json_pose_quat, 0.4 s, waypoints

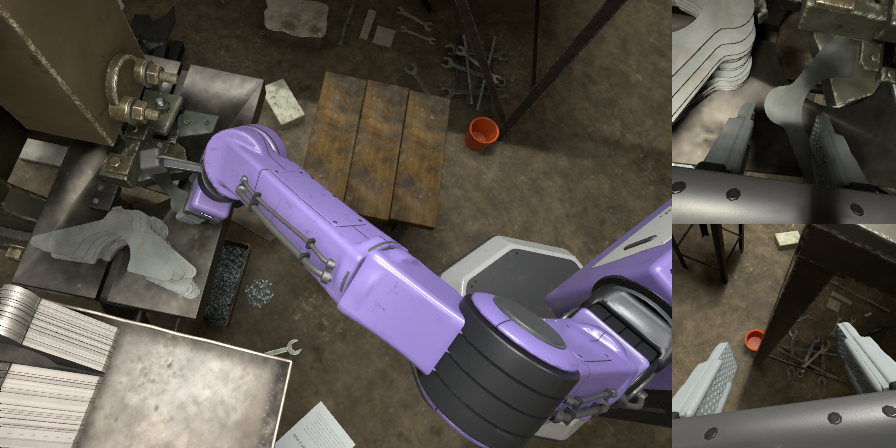R 449 -521 694, 47 53 -71, 88 -32 35, 94. L 559 549 689, 36 34 -87, 69 -72 0, 52. Camera 260 554 1339, 21 -24 -95, -56 -82 8
{"right": {"position": [0.449, -0.521, 0.694], "rotation": [0.063, -0.718, -0.581, -0.379], "gripper": 0.094}, "left": {"position": [0.559, 0.549, 0.689], "rotation": [0.094, -0.897, -0.361, -0.238], "gripper": 0.052}}

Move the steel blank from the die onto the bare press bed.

{"right": {"position": [0.450, -0.521, 0.694]}, "left": {"position": [0.579, 0.570, 0.678], "rotation": [0.096, -0.896, -0.361, -0.241]}}
